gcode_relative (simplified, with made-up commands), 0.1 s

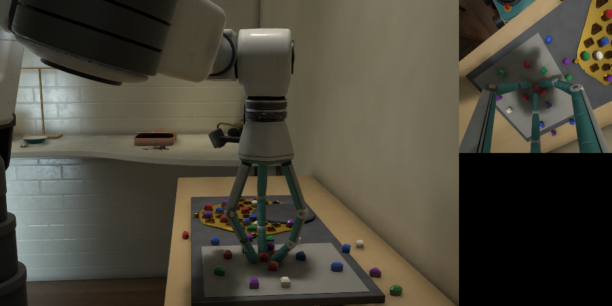R 478 -50 24, 0 1 -100, 82 57 0, 23, tips 0 -18 199, 15 9 199, -15 10 199. Base. Camera 469 -741 301, -6 98 -17, 100 6 0

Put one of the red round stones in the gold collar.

G91 G1 X-0.1 Y-0.1 Z1.0 A-0.2 B0.0 C1.0 S23.4
M100 (middle) 0.0 -1.2 0.0
